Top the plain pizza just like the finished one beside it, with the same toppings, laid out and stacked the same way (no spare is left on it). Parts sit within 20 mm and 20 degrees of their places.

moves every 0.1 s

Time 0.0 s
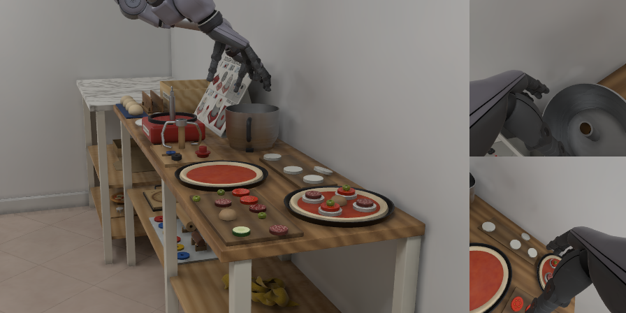C515 R497545630500600500595500531096t515488623i526605624m505606625r484606622l460602603e411454591 L513574766500600500405500469096t515512623i526395624m505394625r484394622l460398603e412502770

hold
B500496502
B499487508
B498473517
B497460525
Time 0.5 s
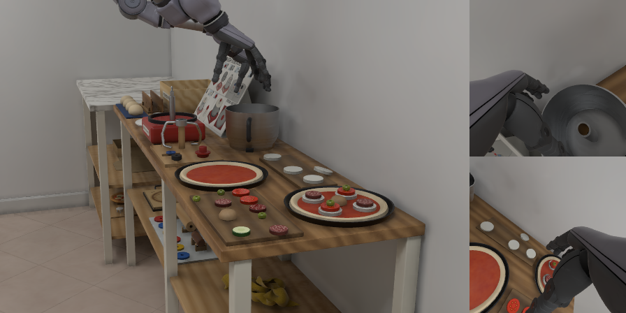C515 R501546628500600500594500534096t515488623i526605624m505606625r484606622l460602603e416454587 L514574764500600500406500466096t515512623i526395624m505394625r484394622l460398603e412502766

B497449532
B497443536
B497438539
B497438538
B497440537
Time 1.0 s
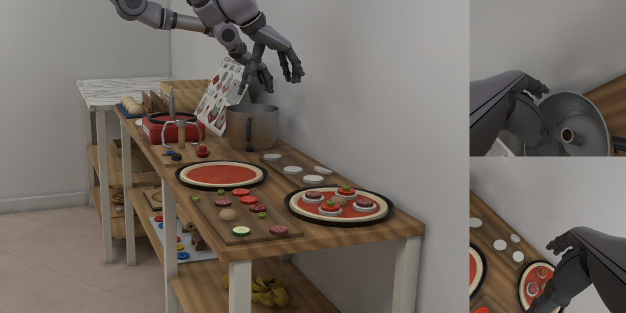C515 R523545617500600500588500547096t515488623i526605624m505606625r484606622l460602603e443454566 L516574753500600500412500453096t515512623i526395624m505394625r484394622l460398603e415502743

B498446535
B498453531
B498463523
B498475516
B499489507
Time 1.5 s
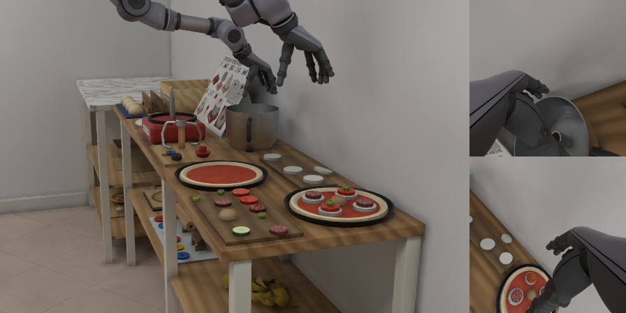C515 R538545612500600500584500555096t515488623i526605624m505606625r484606622l460602603e465454552 L519574747500600500416500445096t515512623i526395624m505394625r484394622l460398603e419502726

hold
hold
hold
hold
hold
L500492508500498500500
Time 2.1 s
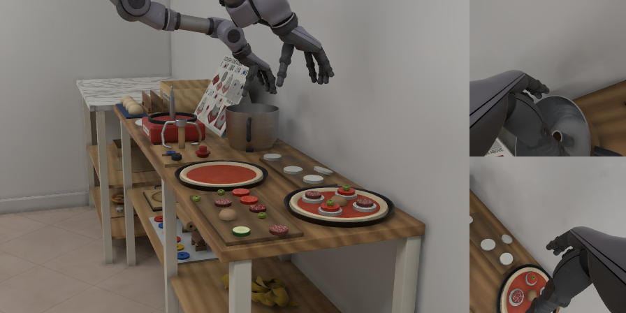C515 R537545612500600500584500555096t515488623i526605624m505606625r484606622l460602603e465454552 L519574747500600500416500445096t515512623i526395624m505394625r484394622l460398603e419502725

L499483516500496500500
L499473524501494499500
L498467528501493499500
L497463528500493499500
L495461527500493499500
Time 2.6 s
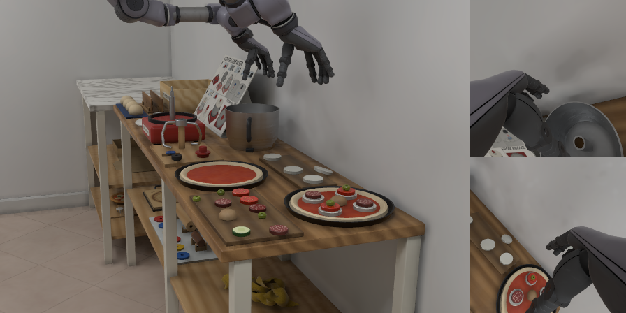C515 R538545612500600500584500555096t515488623i526605624m505606625r484606622l460602603e465454552 L518559759502600501423502437096t515512623i526395624m505394625r484394622l460398603e417504727

L493460525500493498500
L492459523500493498500
L491458521501494498500
L490458518500494499500
L488458516500494499500
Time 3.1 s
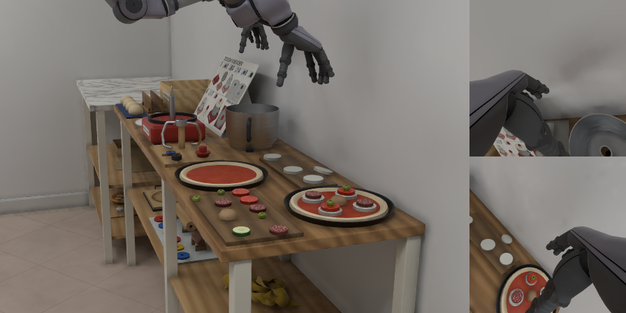C515 R538545612500600500584500555096t515488623i526605624m505606625r484606622l460602603e465454552 L513537771505600501431504428096t515512623i526395624m505394625r484394622l460398603e416504731

L488456514500495498500
L488456511500495498500
L488456510500495498500
L488456509500495498500
L488455507501495498500
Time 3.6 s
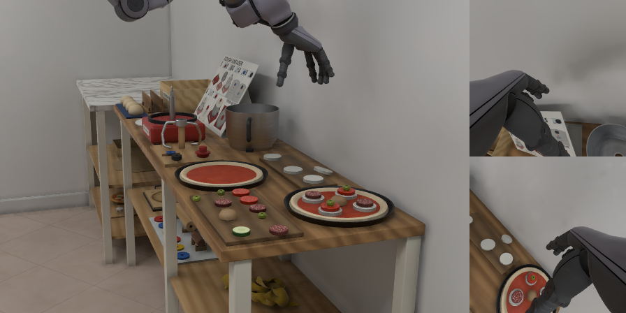C515 R538545612500600500584500555096t515488623i526605624m505606625r484606622l460602603e465454552 L507513777510600502439507421096t515512623i526395624m505394625r484394622l460398603e417503734

L491454506501495498500
L495456505501496499500
L500462505502497499500
L504473503502498500500
L503485501
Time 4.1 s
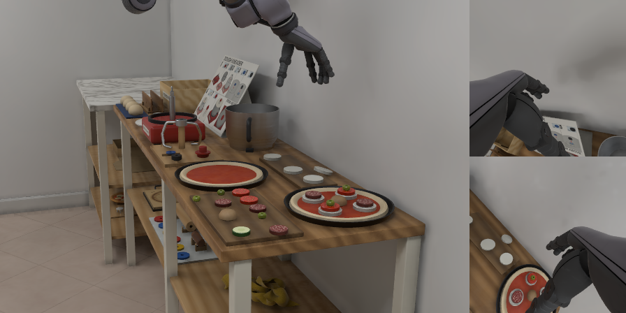C515 R538545612500600500584500555096t515488623i526605624m505606625r484606622l460602603e465454552 L505492780512599505445511417096t515512623i526395624m505394625r484394622l460398603e423496737

hold
L500500499
hold
hold
R500503500e500503500 L500503500
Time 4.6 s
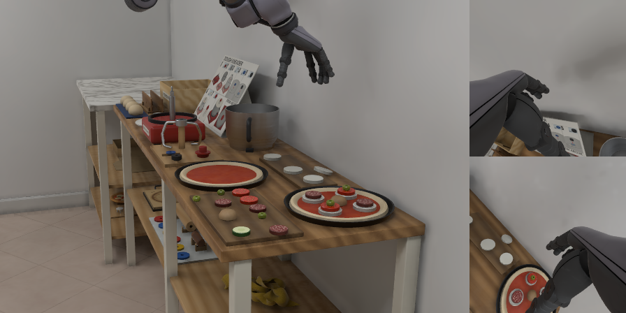C515 R538546612500600500584500555096t515488623i526605624m505606625r484606622l460602603e465454552 L505491780512599506445511417096t515512623i526395624m505394625r484394622l460398603e424496737

R500508500e500508500 L500508500e500508500
R500514500e500514500 L500514500e500514500
R500519500e496524499 L500519500e500519500
R500524500e487542499 L500524500e499522499
R500525501e486545500 L500525500e498522499
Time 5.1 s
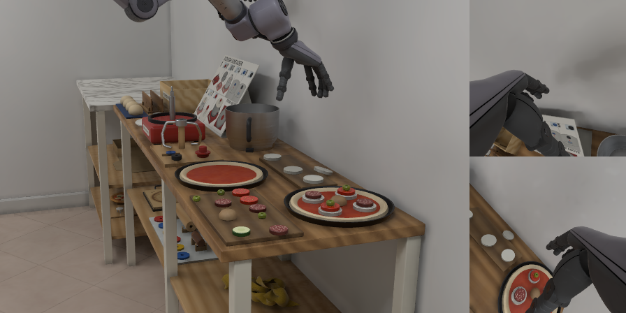C515 R537555612500600500584500555096t515488623i526605624m505606625r484606622l460602603e463466552 L505501780512599506445511417096t515512623i526395624m505394625r484394622l460398603e423504737

R500524501e491537501 L500524500e499522499
R500520500e499522500 L500520500e500521500
R500520500e500519500 L500520500e500520500
R500521500e500522500 L500520500e500521500
R500522501e499524500 L500522500e500522500
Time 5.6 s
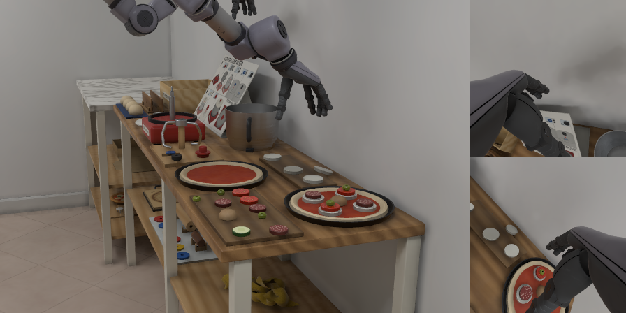C515 R537567612500600500584500555096t515488623i526605624m505606625r484606622l460602603e460481552 L505512780512599506445511417096t515512623i526395624m505394625r484394622l460398603e423515737

R500521500e500522500 L500521500e500522500
R500520500e502518500 L500520500e500520500
R500520500e502518500 L500520500e500521500
R500520500e501519500 L500520500e500521500
R500520500e501520500 L500519500e500520500
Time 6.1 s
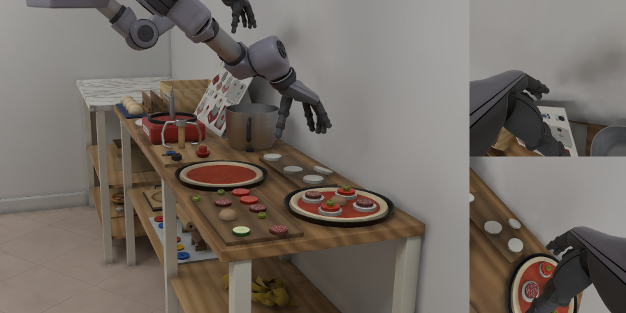C515 R537578612500600500584500555096t515488623i526605624m505606625r484606622l460602603e461492552 L505523780512599506445511417096t515512623i526395624m505394625r484394622l460398603e423526737

R501521500e499522500 L500520500e500521500
R501522500e499524500 L500522500e500522500
R500521500e501520500 L500521500e500521500
R499521500e501519500 L500521500e500521500
R500518500e505512500 L500518500e501520500
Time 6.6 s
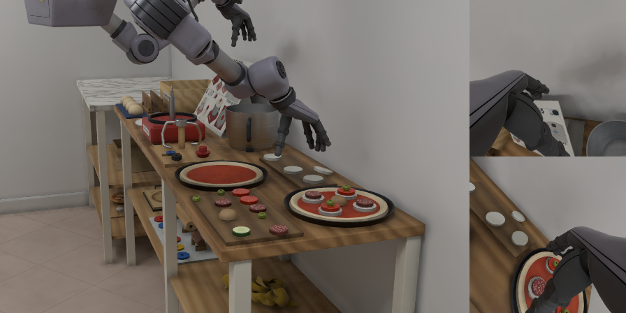C515 R537590612500600500584500555096t515488623i526605624m505606625r484606622l460602603e461503552 L505535780512599506445511417096t515512623i526395624m505394625r484394622l460398603e423538737

R500514500e518490501 L500514500e502518501
R501508500e516488501 L501508500e502511501
L501502500
hold
hold
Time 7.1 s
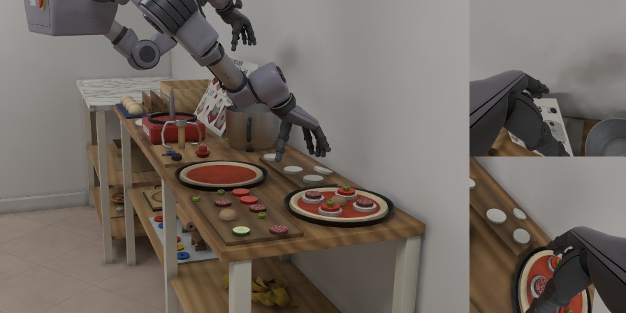C515 R538592612500600500584500555096t515488623i526605624m505606625r484606622l460602603e465501552 L505537780512599506445511417096t515512623i526395624m505394625r484394622l460398603e424543737

hold
L500501500
hold
Rr500495501
Rr502472499l503485506
Rr505441477l510455501
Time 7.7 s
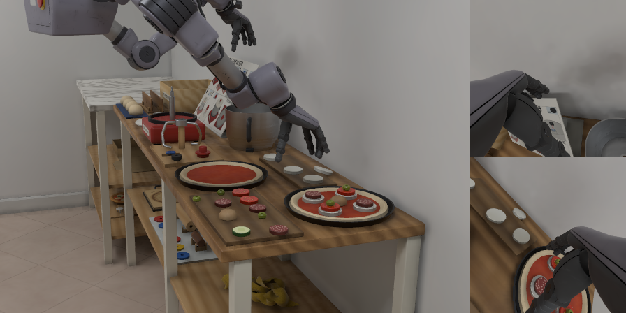C515 R538592612500600500584500555096t515488623i526605624m505606625r486585622l463591608e465501552 L505538780512599506445511417096t515512623i526395624m505394625r484394622l460398603e424543737

Rr504444451l512439476
Rr502470453l508457452
Rr500494471l503484461
Rr500499489
Rr500500495l500500495
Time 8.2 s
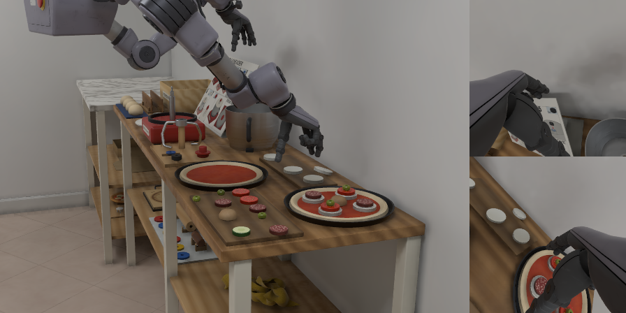C515 R538592612500600500584500555096t515488623i526605624m505606625r489540568l473537563e465501552 L505538780512599506445511417096t515512623i526395624m505394625r484394622l460398603e424543737

R503500500500501499500t500503501i500498501m500497500l500500496
R506501508t500506501i499494501m500494500
R507504519500499500500t500509501i499491501m500491500
R511507533500497501500t500510500i499491500m500490500
R518508542500497501500t500510500i499491500m500490500
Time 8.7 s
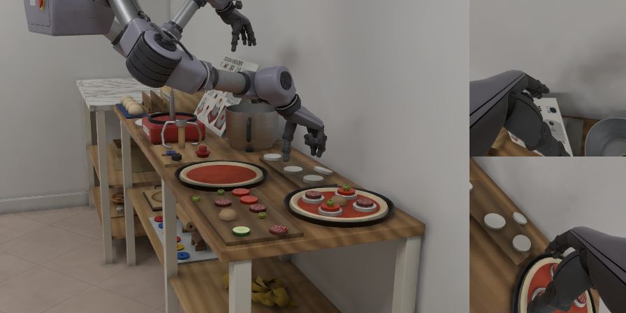C515 R542594621500600500583500556080t515499624i525594626m505595625r489540566l473537559e456528559 L505538780512599506445511417096t515512623i526395624m505394625r484394622l460398603e424543737

R521509547500496500500t500505500i500496500m500495500
R522511548t500504500i500496500m500496500
R520517543499497499500t500508500m500497500r500500499
R518525538500497499500t500501500i500501500m500499500r500499500
R512528526500498500500t500499500i500499500m500499500
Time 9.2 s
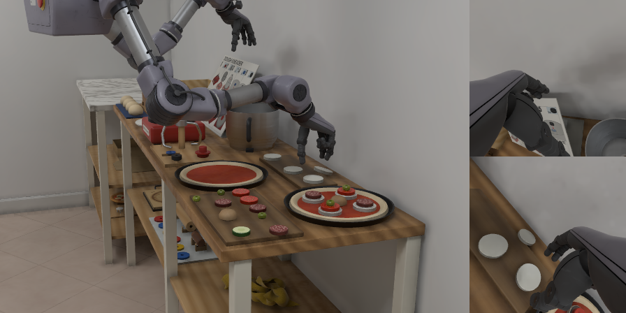C515 R553604645499600501579500561068t515506624i524590626m505589625r489540566l473537559e459556595 L505538780512599506445511417096t515512623i526395624m505394625r484394622l460398603e424543737

R505527512i500499500
R501519502499499499500r500501500
hold
R500501499
hold
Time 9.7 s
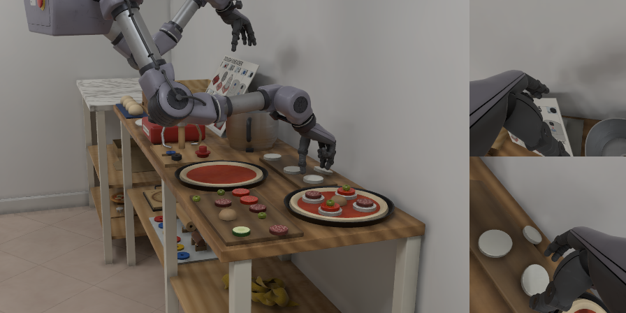C515 R554610646500600500579500562069t515505624i524589626m505589625r489540566l473537559e459559603 L505538780512599506445511417096t515512623i526395624m505394625r484394622l460398603e424543737

hold
R500506500
R500514500
R499518500
R499516499
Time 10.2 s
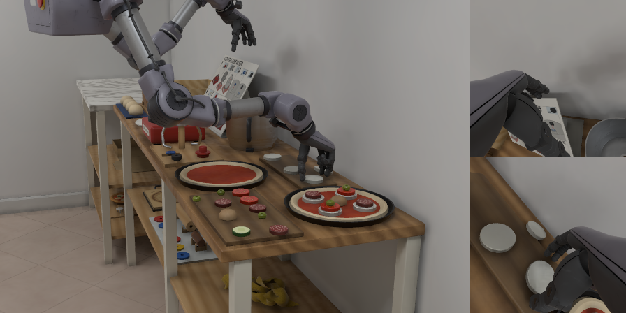C515 R553616646500600500579500562069t515505624i524589626m505589625r489540566l473537559e459560604 L505538780512599506445511417096t515512623i526395624m505394625r484394622l460398603e424543737

R500509499
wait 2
Rt500501500m500499500
R499502500t500505500i500496500m500496500
Rt500508500i499493500m500492500
Rt500511500i499490500m500489500
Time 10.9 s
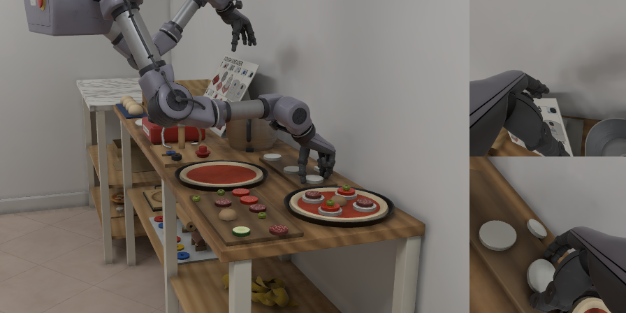C515 R554617646501600500579500562062t515508624i524586626m505584625r489540566l473537559e459560605 L505538780512599506445511417096t515512623i526395624m505394625r484394622l460398603e424543737

Rt500512500i499489500m500489500
Ri499490500m500496500
Rt500498500i500495500m500501500
Rt500501500i500499500m500498500
Rt500506499i500498499m500496499r500500498l500501498
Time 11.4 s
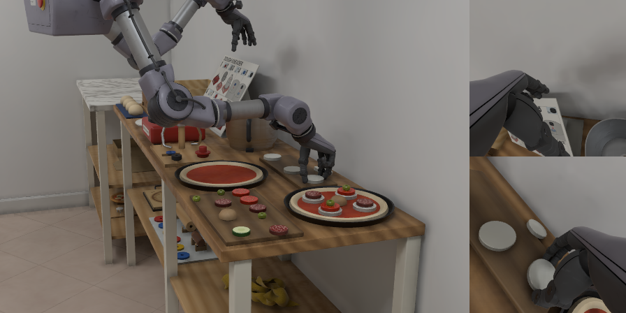C515 R554617646501600500579500562051t515512625i523578626m505578625r489540566l473537559e459560605 L505538780512599506445511417096t515512623i526395624m505394625r484394622l460398603e424543737

Rt501508499r500500497l500500497
Rt501509499i500496499m500496499r500500497
Rt501508500r500500497l500500498
Rr500500497l500500498
Rr500500497l500500498
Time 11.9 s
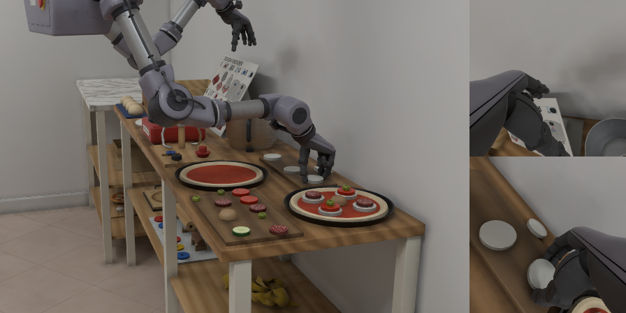C515 R554617646500600499579500562048t515514624i523577625m505577625r489541561l473537555e459560605 L505538780512599506445511417096t515512623i526395624m505394625r484394622l460398603e424543737

hold
R499501500501500500500t500507499r500501497l500501498
R499493500501499500500
R497482500500497500500
R487471502500492500500
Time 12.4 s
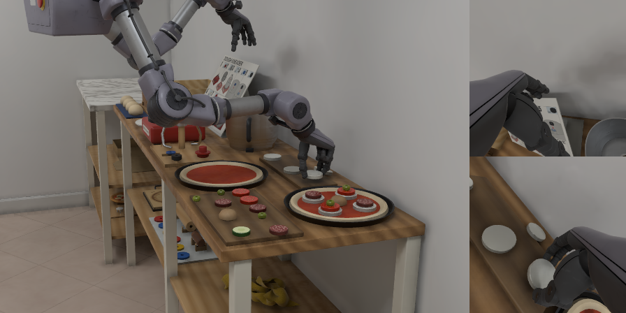C515 R552612646500600500576500564048t515514624i523577625m505576625r488541558l473538553e459560603 L505538780512599506445511417096t515512623i526395624m505394625r484394622l460398603e424543737

R473467504500486500500m500496499r500501499l500501499
R459476507500483500500
R450487509501482500500
R446496510501481501500
R445499510500481501500
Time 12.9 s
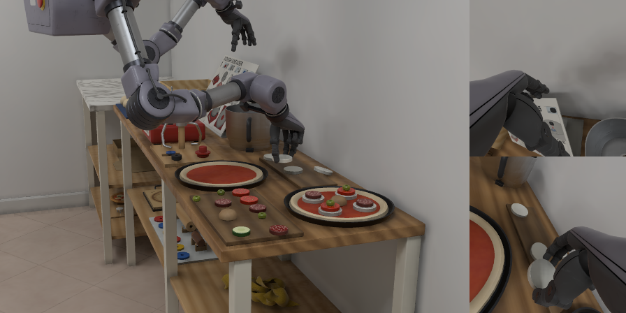C515 R529603650501600500552500585047t515514624i523577625m505576625r488542557l472539552e449558589 L505538780512599505445511417096t515512623i526395624m505394625r484394622l460398603e424543737

R445502510500481501500
R446506510500482501500
R453516509500483501500
R461528508501483501500
R477531505501488501500
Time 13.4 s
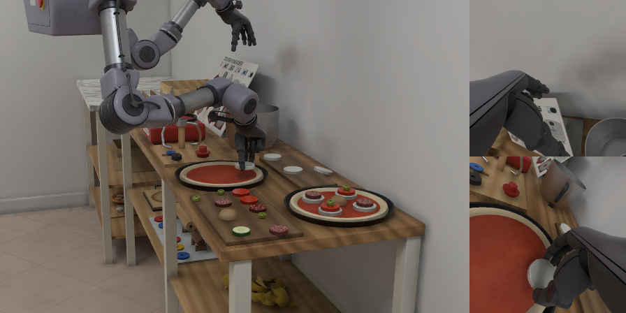C515 R504612655500600500523500597047t515514624i523577625m505576625r488542557l472539552e434560587 L505538780512599506445511417096t515512623i526395624m505394625r484394622l460398603e424543737

R491526502i500497500
R499515500500499500500t500502500i500499500m500499500
R501506500t500499500i500501500m500501500
hold
R500500500t500499500i500501500m500501500
Rt500499500i500501500m500501500
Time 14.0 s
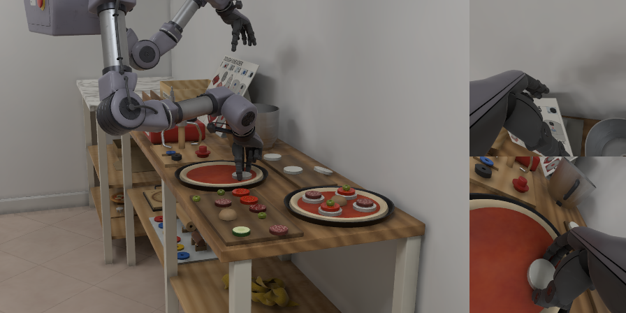C515 R504617655500600500521500598051t515513624i523579625m505578625r488542557l472539552e432562590 L505538780512599506445511417096t515512623i526395624m505394625r484394622l460398603e424543737

Rt500498500i500502500m500502500
Rt500494500i500505500m500506500r500499502l500499502
Rt500495500m500506500r500499505l500499504
Rt500498500i500503500r500498506l500499505
Rr500499505l500499504
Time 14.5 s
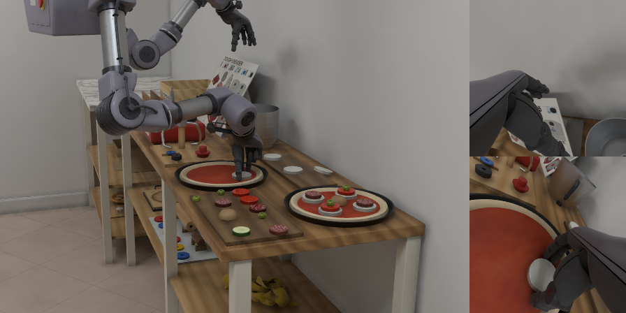C515 R503617655500600500521500598061t515508624i524584625m505584625r489541562l473538557e432562590 L505538780512599506445511417096t515512623i526395624m505394625r484394622l460398603e424543737

Ri500501500m500501500r500499504l500500503
R500492500500499500500t500499500i500503500m500502500l500500502
R501481500500498499500r500500502
R511473502500496495500
R522470506501493490500
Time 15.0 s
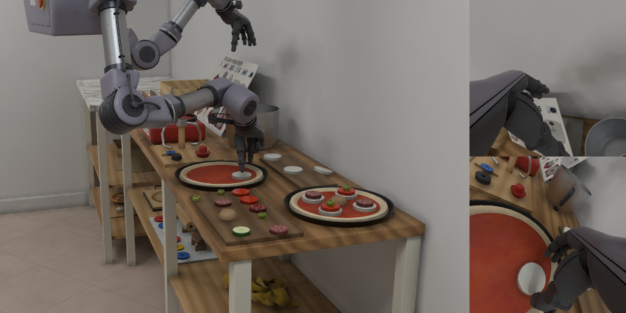C515 R507609656505600500517499599064t515507624i524587625m505586625r489540566l473538559e434560587 L505538780512599505445511417096t515512623i526395624m505394625r484394622l460398603e424543737

R534476510502491487500
R541486511501491487500
R544494512501491487500
R546498513501490486500
R545500512501491486500
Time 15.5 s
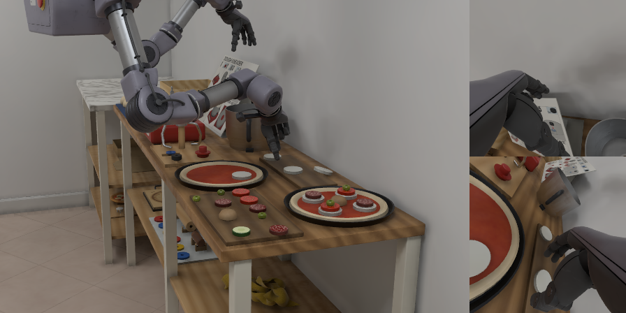C515 R530603662529595506498495600064t515507624i524587625m505586625r489540566l473538559e448561595 L505538780512599506445511417096t515512623i526395624m505394625r484394622l460398603e424543737

R546501512502491486500
R546501512502491487500
R546502512501492488500
R546505512500495492500
R543509512500498497500
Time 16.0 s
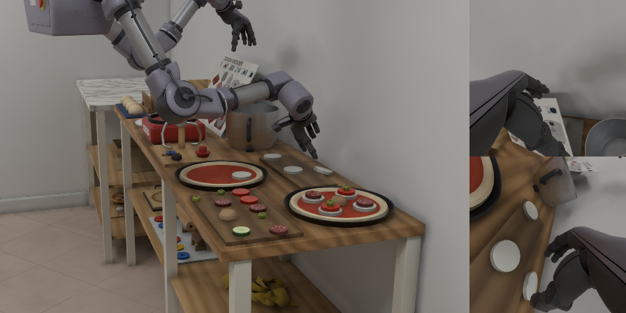C515 R556605669545588513484494598064t515507624i524587625m505586625r489540566l473538559e463559609 L505538780512599506445511417096t515512623i526395624m505394625r484394622l460398603e424543737

R531515509
R515518504
R504516500
hold
hold
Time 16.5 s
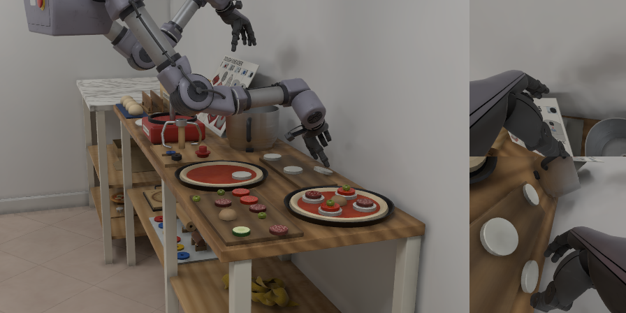C515 R562611671546588513484494598064t515507624i524587625m505586625r489540566l473538559e471556618 L505538780512599506445511417096t515512623i526395624m505394625r484394622l460398603e424543737

R500500500
hold
R502506502
R506514504
R506517504
R503515502
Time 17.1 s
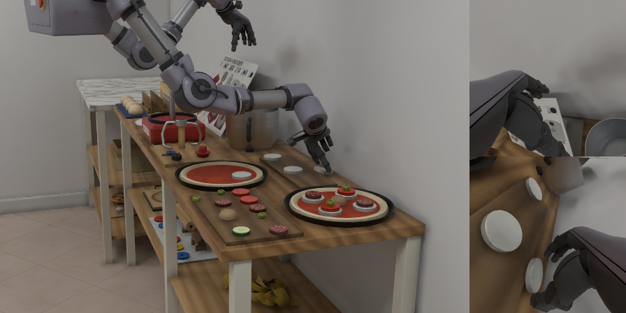C515 R564616672546588513484494598064t515507624i524587625m505586625r489540566l473538559e473555622 L505538780512599506445511417096t515512623i526395624m505394625r484394622l460398603e424543737

R500510500
hold
hold
Rt500502500i500498500m500499500
Rt500505500i499495500m500496500
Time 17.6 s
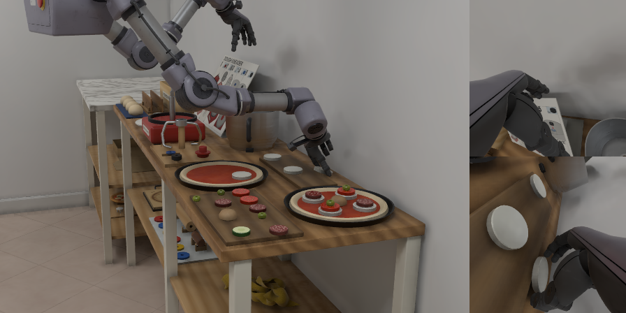C515 R564618672546588513484494598062t515508624i524586625m505586625r489540566l473538559e474554623 L505538780512599506445511417096t515512623i526395624m505394625r484394622l460398603e424543737

Rt500508500i499491500m500492500
Rt500510500i499490500m500490500
Rt500504500i500495500m500495500
Rt500498500i500501500m500495500
Rt501502500i500498500m500499500
Rt501508500i500496500m500498500r500500497l500500498
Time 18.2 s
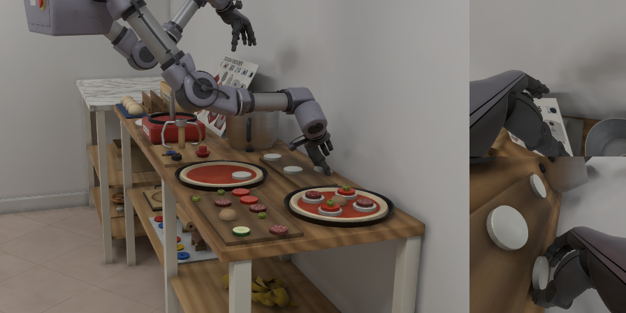C515 R564618672546588513484494598049t515513624i523579625m505575625r489540566l473538559e474554623 L505538780512599506445511417096t515512623i526395624m505394625r484394622l460398603e424543737

hold
Rt500508499i500494499m500498499r500500497l500500497
Ri499493499m500498499r500500497
Rm500498500l500500498
Rt501507499r500500497l500500498
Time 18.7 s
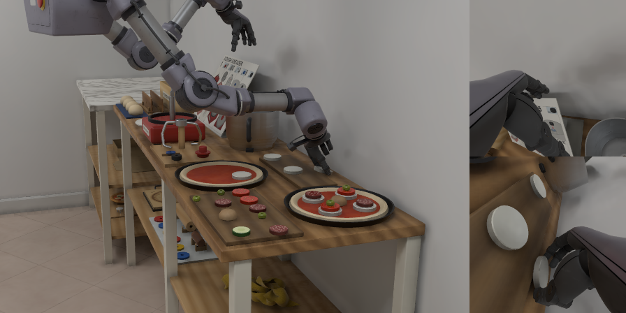C515 R564618672546588513484494598045t514516624i523579625m505572625r489540561l473538555e474554623 L505538780512599506445511417096t515512623i526395624m505394625r484394622l460398603e424543737

hold
R499495500r500501498l500501498
R497488499
R496484498
R495483498i499493500r500501499l500501499
